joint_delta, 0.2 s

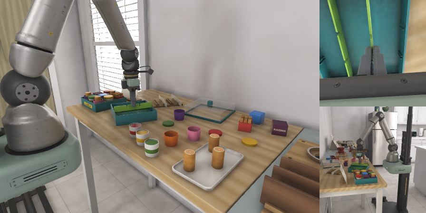R joints 8 21 21 125 -14 36 46, 438 75 71, 2 -1 -100, -38 -93 0, 2. Torso joints 530. Base. Camera -38 -638 339, 63 71 -31, 74 -67 -1

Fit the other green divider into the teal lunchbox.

R503504501497503503496498 B500500500
